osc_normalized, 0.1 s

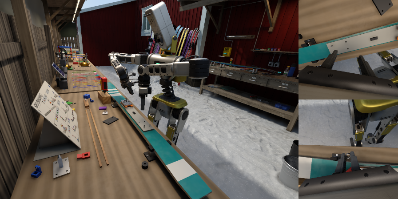R 198 -215 136, -47 0 -88, 0 100 0, 15. L 351 113 176, 1 0 -100, -68 -74 -1, 65. Base. Camera 862 703 515, -64 -68 -36, -74 67 6

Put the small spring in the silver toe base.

[0.113, 0.115, 0.030, 0.009, -0.088, 0.096, 1.00, 0.000, 0.000, 0.000, 0.000, 0.000, 0.000, -0.18, 0.000, 0.000, 0.000]
